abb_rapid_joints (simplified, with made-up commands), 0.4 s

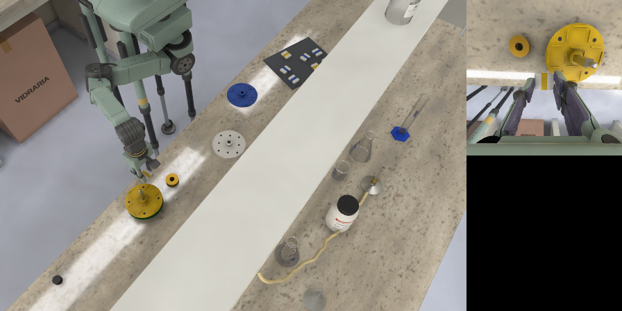R joints 101 108 -75 83 -72 106 -20, 517 -450 1002, 0 1 -100, 11 -99 -1, 35. Torso joints 598. Base. Camera 1168 -765 2219, -33 40 -86, 75 66 2
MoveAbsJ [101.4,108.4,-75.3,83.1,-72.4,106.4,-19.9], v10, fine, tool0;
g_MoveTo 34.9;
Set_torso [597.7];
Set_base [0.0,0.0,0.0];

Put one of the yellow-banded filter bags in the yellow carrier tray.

MoveAbsJ [96.5,107.6,-79.0,69.1,-76.9,106.1,-28.8], v200, fine, tool0;
g_MoveTo 32.7;
